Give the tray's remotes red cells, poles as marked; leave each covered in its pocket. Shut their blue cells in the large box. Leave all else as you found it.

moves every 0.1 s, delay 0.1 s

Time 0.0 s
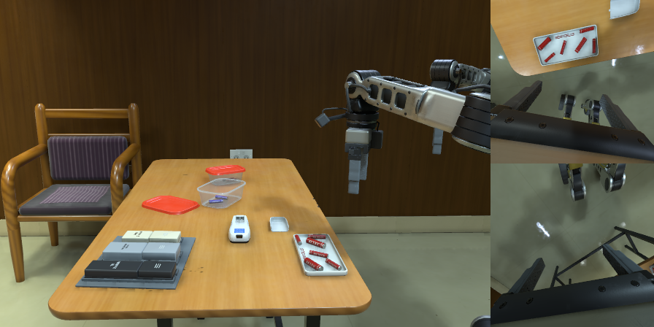C514 R637563555500600500463500407110e692519601 L564568482500600500538500593110e596524418

hold
B502500503
B506500512
B511500525
L499501499 B516501538
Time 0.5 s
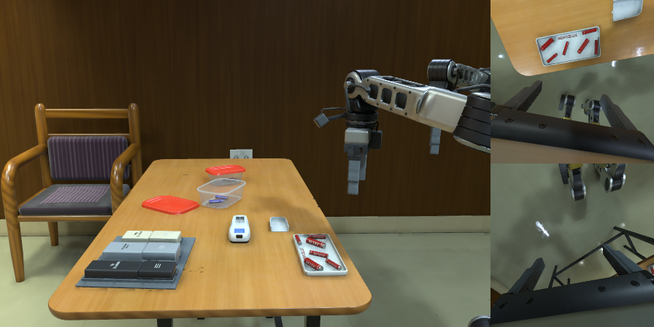C514 R634563555500600500465500406110e690519601 L562568479500600500535500594110e596524417

R499500499 B521501548
B526501557
L500500499 B529501564
B531502570
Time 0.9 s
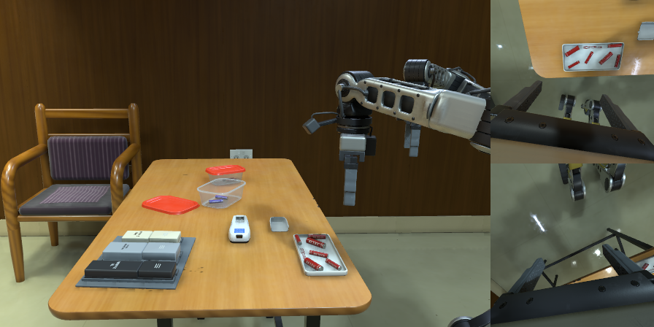C514 R613563546500600500480500402110e663519601 L554568460500600500520500598110e597524406

B533503573
B534503575
B533502574
B532502572
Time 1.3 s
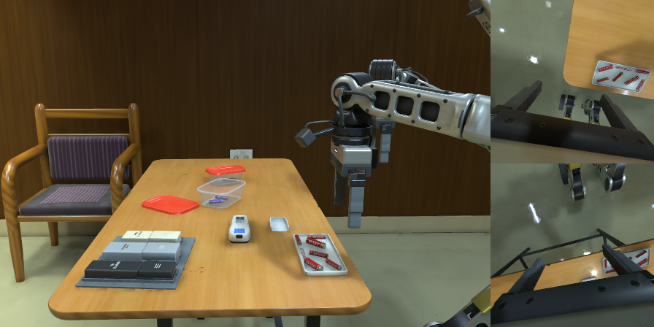C514 R585563529500600500503500400110e622519594 L547568432500600500498500600110e601524388

R500500500 B530502567
B526502559
B522501550
B518500541
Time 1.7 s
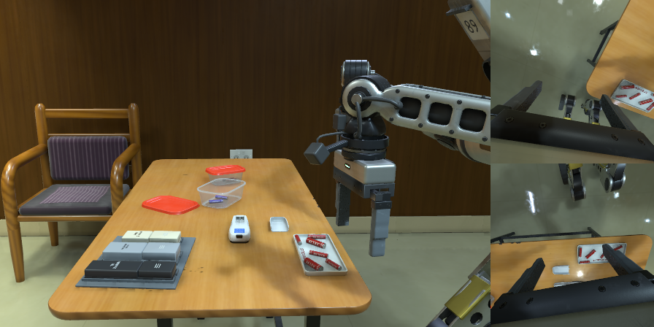C514 R564563508500600500522500402110e587519579 L546568406500600500478500598110e608524373

L500500501 B513500530
B508500518
R501499501 L500500502 B505500504
L499500501 B512500491
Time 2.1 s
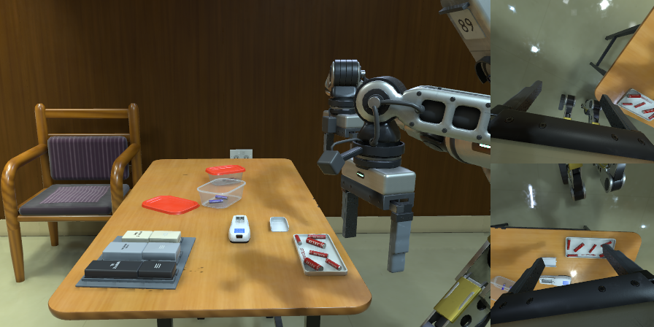C514 R557563499500600500530500405110e572519570 L548568396500600500470500595110e613524367

R500500501 B526500478
L498501500 B541499467
R499502501 B550498460
B552498459
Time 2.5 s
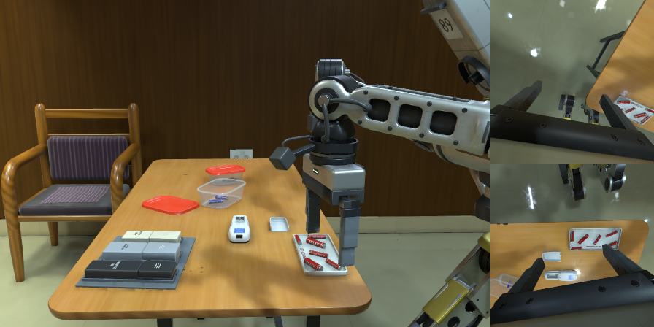C514 R547563504500600500522500403110e568519572 L529568402500600500478500598110e596524368

B546498463
B535499472
R501499500 B519500485
R501499499
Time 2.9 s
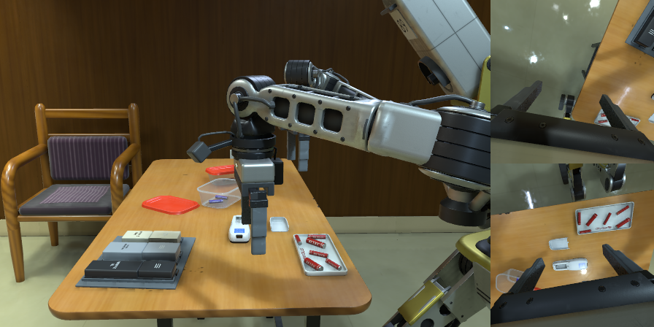C514 R532563511500600500512500401110e559519577 L504568411500600500488500599110e565524370

L502499499
hold
R499500500
hold
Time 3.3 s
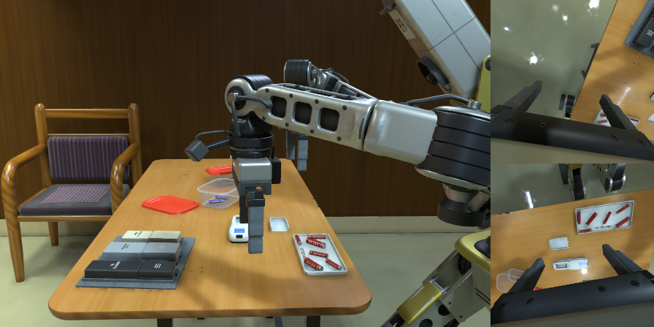C514 R532563510500600500512500401110e559519577 L504568410500600500488500599110e563524370

hold
R488502495500514503460
R475504490499529506460
R466505487498538508465
R462506486497544509500e488492483
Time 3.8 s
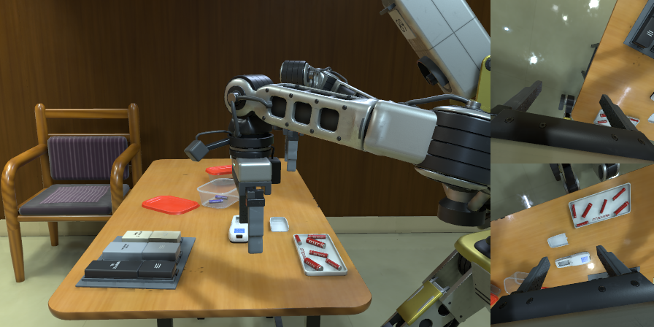C514 R527564508496600500491500400074e557519574 L504568410500600500488500599110e563524370

R460507484495546510500e488491481
R459508484493546511500e488494481
R460509485491546511500e487497481
R460510485489546511500e487499481
